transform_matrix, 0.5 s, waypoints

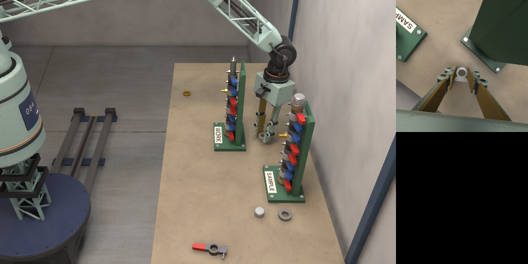R 1010 -11 33, -8 -5 -100, -55 83 0, 35. Base. Camera 777 -1170 977, -1 78 -63, 100 1 -1
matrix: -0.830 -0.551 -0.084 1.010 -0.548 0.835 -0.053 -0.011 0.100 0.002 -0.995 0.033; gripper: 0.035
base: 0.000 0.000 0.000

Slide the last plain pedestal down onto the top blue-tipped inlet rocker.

matrix: -0.830 -0.551 -0.083 1.010 -0.548 0.835 -0.053 -0.011 0.098 0.001 -0.995 0.080; gripper: 0.029
